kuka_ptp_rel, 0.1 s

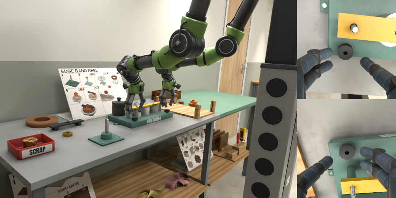R joints -20 14 63 -37 -92 -66, 505 -136 85, 0 0 -100, 0 100 0, 43, tips 0 -31 146, 12 30 147, -12 30 147. L joints -2 9 70 41 -80 84, 505 134 86, 0 0 -100, 1 -100 0, 44, tips 0 31 146, 12 -29 146, -12 -30 146. Torso joints 837. Base. Camera -315 981 380, 64 -74 -19, -75 -66 5

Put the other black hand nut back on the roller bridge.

R: PTP_REL {A1 0.03, A2 0.46, A3 -1.36, A4 0.01, A5 0.73, A6 0.52}
R: GRIP(42.9)
L: PTP_REL {A1 -0.01, A2 0.22, A3 -1.01, A4 0.10, A5 0.59, A6 -0.52}
L: GRIP(43.9)
